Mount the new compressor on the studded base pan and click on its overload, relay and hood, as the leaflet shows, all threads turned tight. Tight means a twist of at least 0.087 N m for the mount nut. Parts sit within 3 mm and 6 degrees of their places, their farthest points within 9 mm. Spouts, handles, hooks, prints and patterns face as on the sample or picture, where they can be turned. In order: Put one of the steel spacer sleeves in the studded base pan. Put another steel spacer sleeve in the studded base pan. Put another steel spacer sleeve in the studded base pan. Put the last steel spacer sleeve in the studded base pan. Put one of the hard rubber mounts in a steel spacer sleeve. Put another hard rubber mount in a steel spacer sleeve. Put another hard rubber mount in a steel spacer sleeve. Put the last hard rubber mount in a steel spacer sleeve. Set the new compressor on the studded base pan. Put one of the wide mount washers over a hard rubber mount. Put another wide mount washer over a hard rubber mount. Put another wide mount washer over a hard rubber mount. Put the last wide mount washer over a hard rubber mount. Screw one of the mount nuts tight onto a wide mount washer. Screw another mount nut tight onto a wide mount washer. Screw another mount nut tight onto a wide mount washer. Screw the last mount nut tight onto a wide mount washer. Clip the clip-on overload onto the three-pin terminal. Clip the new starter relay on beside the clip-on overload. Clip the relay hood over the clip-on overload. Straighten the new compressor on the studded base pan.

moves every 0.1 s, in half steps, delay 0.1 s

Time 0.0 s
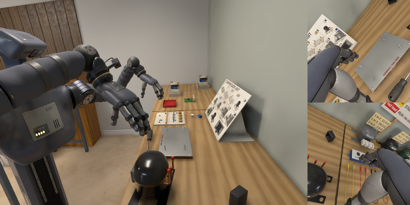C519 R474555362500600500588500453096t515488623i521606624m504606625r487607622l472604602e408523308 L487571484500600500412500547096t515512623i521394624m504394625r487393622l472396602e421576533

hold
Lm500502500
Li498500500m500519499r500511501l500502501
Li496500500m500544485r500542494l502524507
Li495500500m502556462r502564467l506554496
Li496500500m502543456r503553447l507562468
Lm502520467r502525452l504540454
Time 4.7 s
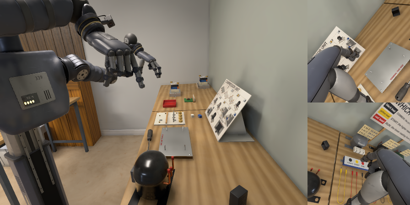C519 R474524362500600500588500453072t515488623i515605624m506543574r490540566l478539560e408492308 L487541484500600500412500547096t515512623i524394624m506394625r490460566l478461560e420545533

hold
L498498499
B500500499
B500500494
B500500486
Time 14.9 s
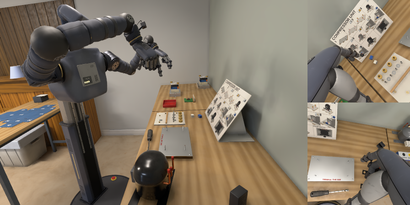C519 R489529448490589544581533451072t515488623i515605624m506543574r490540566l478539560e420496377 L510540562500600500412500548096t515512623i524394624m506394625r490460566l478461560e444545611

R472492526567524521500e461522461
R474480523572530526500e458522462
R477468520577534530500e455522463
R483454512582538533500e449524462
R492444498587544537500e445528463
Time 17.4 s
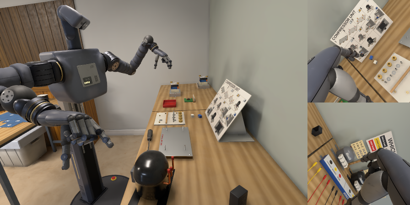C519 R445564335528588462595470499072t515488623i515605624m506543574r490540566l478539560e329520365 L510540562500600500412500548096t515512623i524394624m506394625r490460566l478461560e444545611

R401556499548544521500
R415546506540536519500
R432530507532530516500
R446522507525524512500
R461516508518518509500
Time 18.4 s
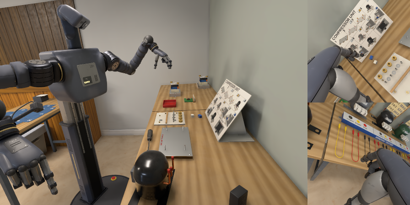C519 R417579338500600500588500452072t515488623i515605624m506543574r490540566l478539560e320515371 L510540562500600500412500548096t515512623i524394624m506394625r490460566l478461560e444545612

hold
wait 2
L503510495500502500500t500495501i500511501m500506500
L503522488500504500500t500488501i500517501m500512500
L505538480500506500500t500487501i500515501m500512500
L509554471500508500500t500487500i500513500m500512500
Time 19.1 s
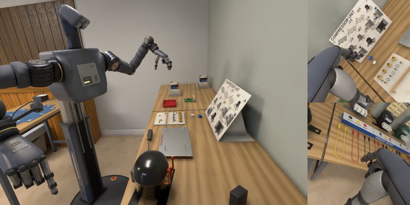C519 R417579338500600500588500452072t515488623i515605624m506543574r490540566l478539560e320515371 L511543560500600500413500550085t515504624i524407625m506402625r490460566l478461560e443546611

L514574462500510500500t500488500i500513500m500512500
L514586456500512500500t500487500i500512500m500512500
L515594454500514500500t500487500i500512500m500512500
L515596454498516499500t500488500i500512500m500512500
L514598456498516499500t500490500i500512500m500512500
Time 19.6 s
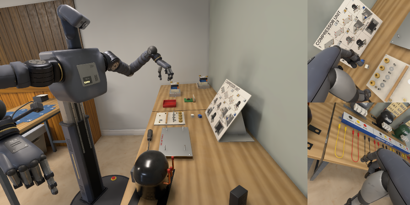C519 R417579338500600500588500452072t515488623i515605624m506543574r490540566l478539560e320515371 L514565549499600501419499559048t515485624i524425625m506420625r490460566l478461560e441549611

L514598456498518499500t500491500i500510500m500512500e506492501
L514598456499518497500t500491500i500505500m500512500e517484501
L514598456501516498500t500491500i500503500m500505500e527484500
L514598458500514500500t500497500m500504500e538484494
L515598459498512499500t500496500m500502500e548476492
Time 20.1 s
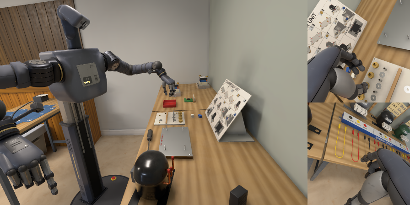C519 R417579338500600500588500452072t515488623i515605624m506543574r490540566l478539560e320515371 L518591538499600501430499571021t515472624i524437625m506435625r490460566l478461560e447545611

L514598460499512497500t500493498i499504499m500505498r500500499l500500499e553482486
L515594465499510497500t500498500i499500500m500501500r500499500l501500500e542524473
L515582469498510499500e524554469
L511570472498508499500
L508548479499506497500i501499500
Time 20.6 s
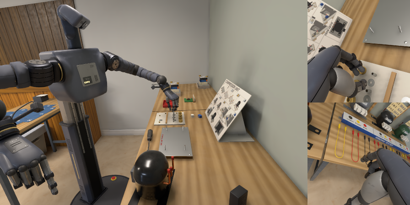C519 R417579338500600500588500452072t515488623i515605624m506543574r490540566l478539560e320515371 L521615528499600500437500578016t515469624i523438625m506437625r490459566l479461560e456551605

L504530487501504498500
R500500500 L503514495500502500500
hold
hold
hold
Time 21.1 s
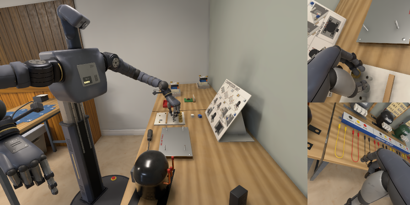C519 R417579338500600500588500452072t515488623i515605624m506543574r490540566l478539560e320515371 L522621526500600500439500579017t515469624i524437625m506437625r490459566l479461560e456555603

hold
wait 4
L498510499
L499520497
L501530498
L502532501
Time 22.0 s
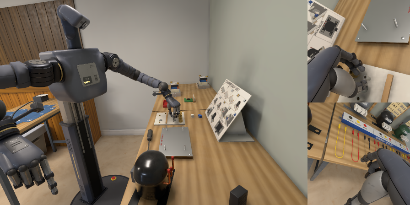C519 R417579338500600500588500452072t515488623i515605624m506543574r490540566l478539560e320515371 L522624526500600500439500579017t515469624i524437625m506437625r490459566l479461560e456558601

L500530500
L500524500
L500514500
hold
hold
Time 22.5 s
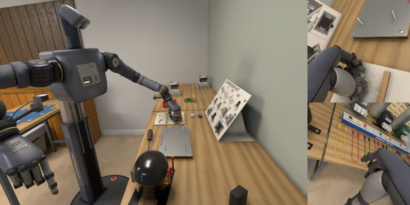C519 R417579338500600500588500452072t515488623i515605624m506543574r490540566l478539560e320515371 L522630526500600500439500579017t515469624i524437625m506437625r490459566l479461560e455561600

hold
Lt500495500i500504500m500505500
hold
Lt500495500i500505500m500505500
Lt500496500i500505500m500504500
Lt500496499i499502500m500502499r500500499l500500499
Lt500498500i500502500m500502500r500501500l500500499
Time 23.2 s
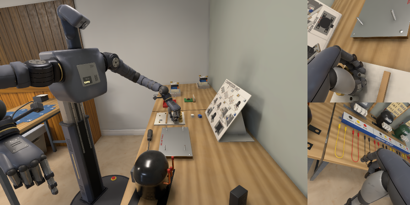C519 R417579338500600500588500452072t515488623i515605624m506543574r490540566l478539560e320515371 L522630526500600500439500579006t515463625i524443625m506443626r490459566l479461560e455561600

Lt500496499i499502499m500502499r500500499
Lr500500498l500500498
Lt500496499m500502499r500500497
Lr500500497l500500497
L500496500i500502500r500500497
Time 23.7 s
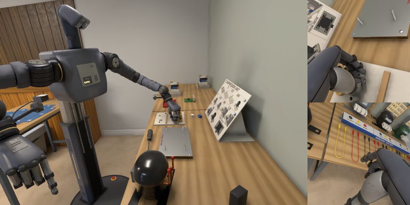C519 R417579338500600500588500452072t515488623i515605624m506543574r490540566l478539560e320515371 L522630526500600500439500579002t515462624i524443625m506445625r490460564l479461558e455561600

L500486500r500499498l500499498
L500476500
L500466500
L500462500
L500470500
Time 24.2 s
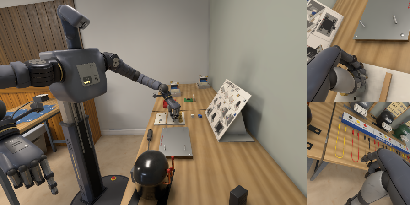C519 R417579338500600500588500452072t515488623i515605624m506543574r490540566l478539560e320515371 L522624526500600500439500579002t515461624i524444626m506445625r490459561l478460555e456557602

L500482500
Lt501498499
Lm500501500l501500501
Lr500500501
Lt500496499i499503499m500502500
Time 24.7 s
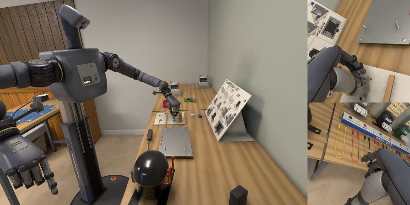C519 R417579338500600500588500452072t515488623i515605624m506543574r490540566l478539560e320515371 L522621526500600500439500579002t515462624i524444626m506445625r490459561l479460556e456555603

L499498493r500500499
L499496484r500500499l500500499
L500492467
L503488446
L503484424t501498499i500502499m500501499
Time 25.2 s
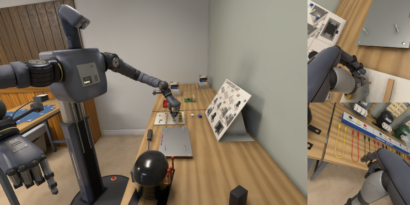C519 R417579338500600500588500452072t515488623i515605624m506543574r490540566l478539560e320515371 L522620521500600500439500579002t515462624i524444625m506446625r490459561l479460555e458560599

L503482406l500500501
L503482395t500499500i500501500r500500501
L503482391t500496499i499502500
L503484391
L502486390r500500499l501500499
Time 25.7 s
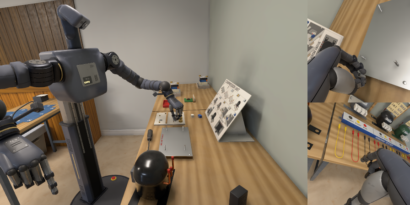C519 R417579338500600500588500452072t515488623i515605624m506543574r490540566l478539560e320515371 L523615495500600500439500579002t515462624i524444626m506446625r490459562l478460556e467575578

L502488390
L503492391t500497499i500502499
L503494391t500498500
L502498388m500500501r500500501l500500501
L502500390r500500502
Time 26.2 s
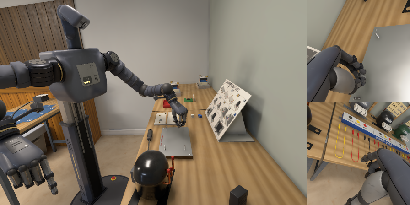C519 R417579338500600500588500452072t515488623i515605624m506543574r490540566l478539560e320515371 L524613465500600500439500579002t515462624i524444625m506446625r490459561l479460555e475582551

L501500392t500498499i500501500l500501502
L503502402m500501499
L503502415r500500501
L502502435t500499500l500500501
L501502456
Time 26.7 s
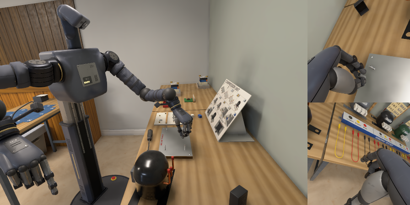C519 R417579338500600500588500452072t515488623i515605624m506543574r490540566l478539560e320515371 L525613439500600500439500579002t515462624i524444626m506446625r490459563l479461557e478581528

L500502478r500500501
L500500491
hold
hold
hold
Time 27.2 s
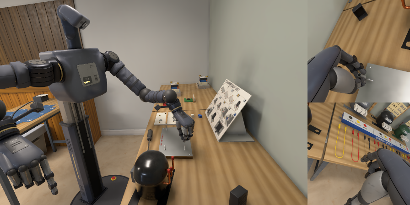C519 R417579338500600500588500452072t515488623i515605624m506543574r490540566l478539560e320515371 L525614435500600500439500579003t515463625i524444626m506446625r491459564l479461558e478580525

hold
hold
L501500503
hold
L501500503
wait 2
L500508500
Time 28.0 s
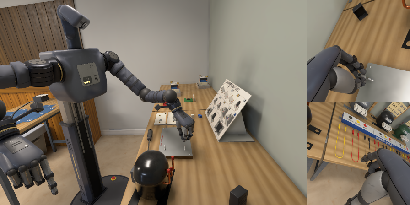C519 R417579338500600500588500452072t515488623i515605624m506543574r490540566l478539560e320515371 L526614435500600500439500579003t515463625i524444626m506446625r491459564l479461558e478580526

L503518499
L503522499
L502518501
L500514500
L500512500
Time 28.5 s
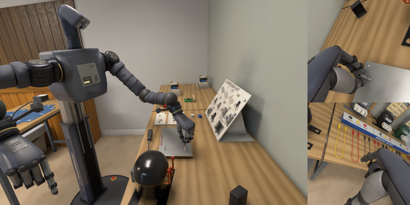C519 R417579338500600500588500452072t515488623i515605624m506543574r490540566l478539560e320515371 L526618435500600500439500579003t515463625i524444626m506446625r491459564l479461558e477581526

L500514500
L500518500
L500522500
L499526502
L499526502t501498499
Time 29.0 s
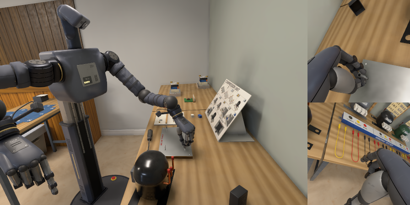C519 R417579338500600500588500452072t515488623i515605624m506543574r490540566l478539560e320515371 L526623435500600500439500579003t515463625i524444626m506446625r491459564l479461558e476582526

L501522503
L502512501
hold
hold
hold
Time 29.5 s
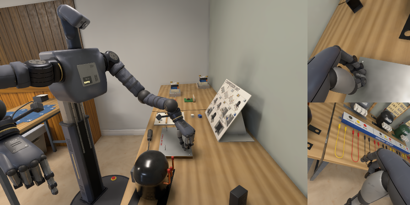C519 R417579338500600500588500452072t515488623i515605624m506543574r490540566l478539560e320515371 L526626435500600500439500579003t515462624i524444626m506446625r491459564l479461558e475583525

Lt500499500
Lt500500501i500501500
Lt500502500i500498500m500498500
Lt500503500i500497500m500497500
Lt500504499i500495500m500495500
Lt500505500i500494500m500493500
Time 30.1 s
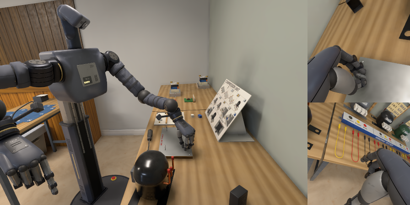C519 R417579338500600500588500452072t515488623i515605624m506543574r490540566l478539560e320515371 L526626435500600500439500579008t515465624i524441626m506443625r491459564l479461558e475583525

Lr500500501l500500501
hold
Lr500500502l500500501
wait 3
L500494500
L498484499
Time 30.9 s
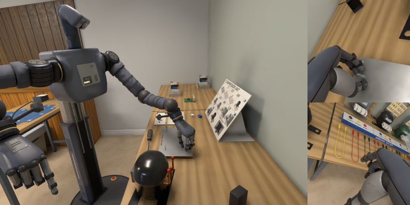C519 R417579338500600500588500452072t515488623i515605624m506543574r490540566l478539560e320515371 L526626435500600500439500579017t515469625i524437626m506437625r491459566l478461559e475583525

L499468506
L499456517
L500458542
L498472574
L499484599
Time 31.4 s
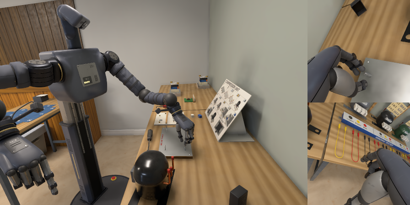C519 R417579338500600500588500452072t515488623i515605624m506543574r490540566l478539560e320515371 L526618441500600500439500579017t515469625i524437626m506437625r491459566l478461559e476583534

L499490608
L499492608
L498494606
L498496606
L499500608
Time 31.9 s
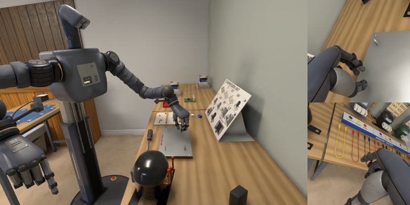C519 R417579338500600500588500452072t515488623i515605624m506543574r490540566l478539560e320515371 L525615469500600500439500579017t515469625i524437626m506437625r491459566l478461559e472581560

L499502608
L499502608
L497504607
L498506606
L500508606
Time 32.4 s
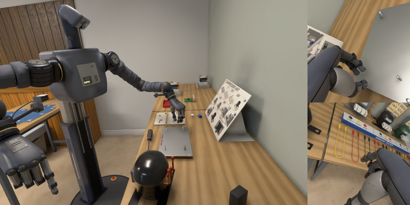C519 R417579338500600500588500452072t515488623i515605624m506543574r490540566l478539560e320515371 L525616498500600500439500579017t515469625i524437626m506437625r491459566l478461559e465571586

L500508606
L498512606
L498514606
L498514597
L499512581
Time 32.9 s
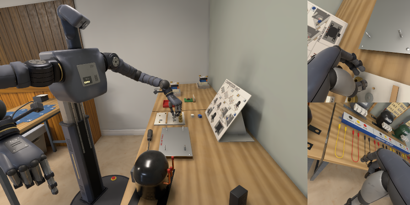C519 R417579338500600500588500452072t515488623i515605624m506543574r490540566l478539560e320515371 L524618526500600500439500579017t515469625i524437626m506437625r491459566l478461559e457551604

L500510560
L501508540
L500504524
L499502511
hold
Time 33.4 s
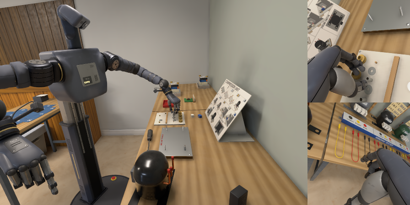C519 R417579338500600500588500452072t515488623i515605624m506543574r490540566l478539560e320515371 L524620538500600500439500579017t515469625i524437626m506437625r491459566l478461559e455544608

hold
hold
hold
L498500499
hold
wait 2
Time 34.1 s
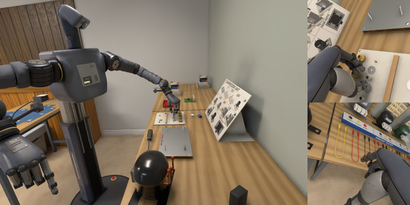C519 R417579338500600500588500452072t515488623i515605624m506543574r490540566l478539560e320515371 L524621538500600500439500579017t515469625i524437626m506437625r491459566l478461559e455544608

L500508500
L500520500
L501530498
L500534500
L500532500
L500524500
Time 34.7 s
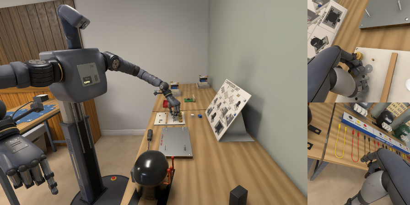C519 R417579338500600500588500452072t515488623i515605624m506543574r490540566l478539560e320515371 L524627538500600500439500579017t515469625i524437626m506437625r491459566l478461559e455550606

L498512499
hold
L500502500
hold
hold
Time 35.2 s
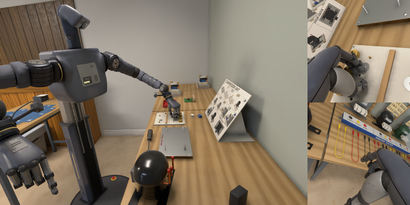C519 R417579338500600500588500452072t515488623i515605624m506543574r490540566l478539560e320515371 L524629538500600500439500579017t515469625i524437626m506437625r491459566l478461559e454552605

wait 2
Lt500494500i500506500m500505500
hold
Li500507500
Lt500498499i499503499m500501500
Lt500494498i499504498m500503499r500500498l501500499
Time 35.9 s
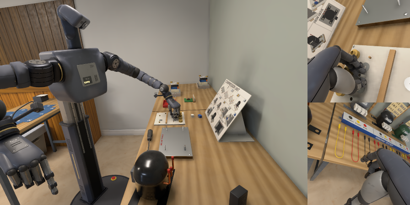C519 R417579338500600500588500452072t515488623i515605624m506543574r490540566l478539560e320515371 L524629538500600500439500579006t515463625i524443626m506442625r491459566l478461559e454552605

Lt500499499i499502499m500501500r499500500l501500501
Lt500497499i500503499m500501499r500500498l500500499
Lr500500498l500500498
Li500502500r500500497
Lm500501500r500500497l500500498
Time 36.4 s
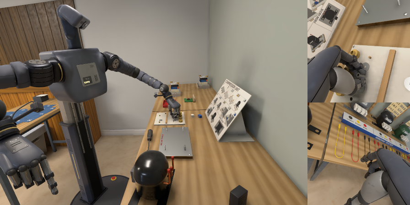C519 R417579338500600500588500452072t515488623i515605624m506543574r490540566l478539560e320515371 L524629538500600500439500579003t515462624i524445625m506443624r490460564l479461558e454552605

Ll500499498
Lr500499498
L500494500
L500486500
L499476502
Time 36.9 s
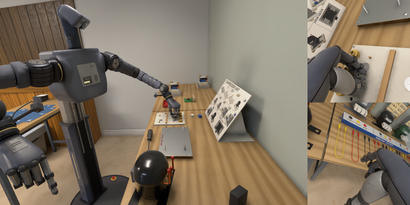C519 R417579338500600500588500452072t515488623i515605624m506543574r490540566l478539560e320515371 L524629538500600500439500579003t515462624i524445625m506443625r490459561l478460555e455551606

L499466502t501497500
L500464500
L500470500i499502499
L500482500t501497499i499503499m500502500
hold
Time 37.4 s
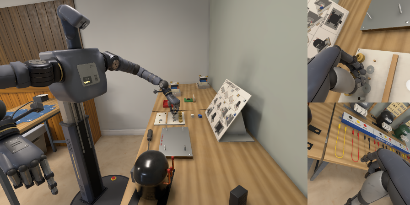C519 R417579338500600500588500452072t515488623i515605624m506543574r490540566l478539560e320515371 L524621538500600500439500579003t515462624i524445625m506443625r490459561l478460555e456544608

L500498500t501496499r500500499
Ll500500499
hold
L499498493
L497496483
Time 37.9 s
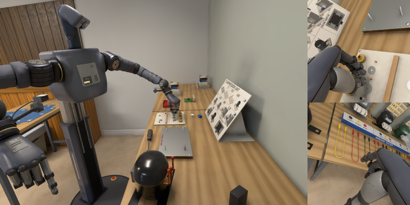C519 R417579338500600500588500452072t515488623i515605624m506543574r490540566l478539560e320515371 L524620538500600500439500579002t515462624i523446625m506444625r490459560l478460554e456544608

L491492467t500497499m500501499
L487490447t500498499r500500501l501500501
L482486427i500502500
L477482409r500500502
L476482398t501495498i500502499r499500500
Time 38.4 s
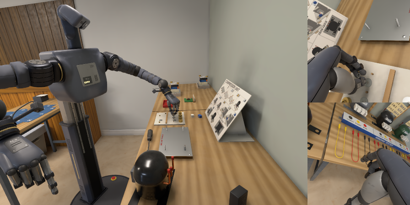C519 R417579338500600500588500452072t515488623i515605624m506543574r490540566l478539560e320515371 L521618525500600500439500579002t515462624i524446626m506444625r490459561l479460555e458553603

L476482393t501495499i499503499l500500499
L476484393m500502500r500500498
L474486392i499503499m500502499
L474488392
L474490392t500497499
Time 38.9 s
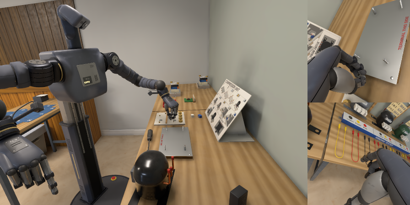C519 R417579338500600500588500452072t515488623i515605624m506543574r490540566l478539560e320515371 L514614496500600500439500579002t515461624i524446625m507444625r490459560l479460554e464573584

L474494392t500498499i500502499m500501500
L474496392r500500501l500500501
L473498394i500501499m499500500r500500502
L473498394t501496499m500501500
L475500395t501495498i499502499m500502499r499500500
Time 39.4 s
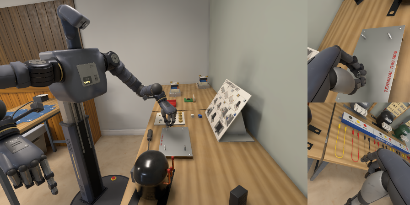C519 R417579338500600500588500452072t515488623i515605624m506543574r490540566l478539560e320515371 L508612468500600500439500579002t515462624i524446625m506443625r490459561l478460555e468585558

L476502393t501495499l501500499
L476504402r500499498
L478506416i499503499
L485506438l500500499
L491502458
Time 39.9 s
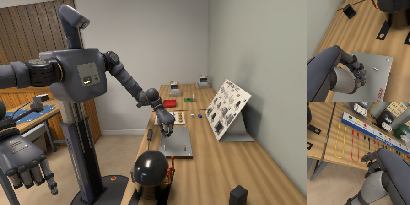C519 R417579338500600500588500452072t515488623i515605624m506543574r490540566l478539560e320515371 L502613442500600500439500579001t515461624i524446625m506444625r490458560l479460554e469588535

L493500477
hold
hold
hold
hold
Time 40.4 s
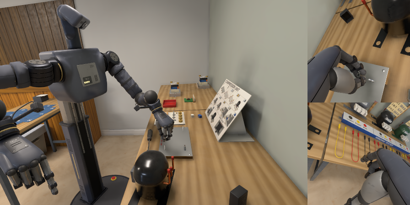C519 R417579338500600500588500452072t515488623i515605624m506543574r490540566l478539560e320515371 L501613438500600500439500579001t515461624i524446625m506444625r490458559l478460554e468589532

hold
L501500503
hold
L502500501
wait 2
L500510500
L499518502
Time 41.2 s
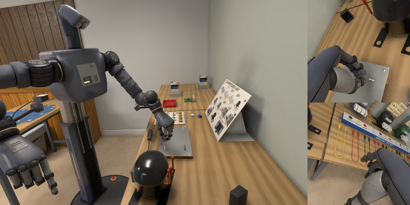C519 R417579338500600500588500452072t515488623i515605624m506543574r490540566l478539560e320515371 L501614438500600500439500579001t515461624i524446625m506444625r490458559l478460554e468589532

L497522501
L500518500
L500516500i500502500
L500514500
L498514499
